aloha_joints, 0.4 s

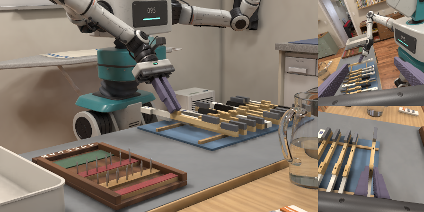R joints -52 125 27 132 -145 55 107, 494 -304 90, 66 -11 -74, -17 -99 0, 12. L joints 73 51 -15 86 -44 106 -42, 383 221 466, -12 -92 -38, -97 18 -13, 128. Torso joints 313. Base. Camera 1412 -1457 423, -63 74 -22, 77 64 -3
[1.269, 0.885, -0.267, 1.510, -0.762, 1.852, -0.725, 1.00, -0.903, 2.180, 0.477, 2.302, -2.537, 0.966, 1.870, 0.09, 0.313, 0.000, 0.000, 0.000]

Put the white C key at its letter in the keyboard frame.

[1.268, 0.885, -0.267, 1.509, -0.762, 1.852, -0.726, 1.00, -0.641, 2.038, 0.291, 2.201, -2.378, 0.802, 1.562, 0.00, 0.313, 0.000, 0.000, 0.000]
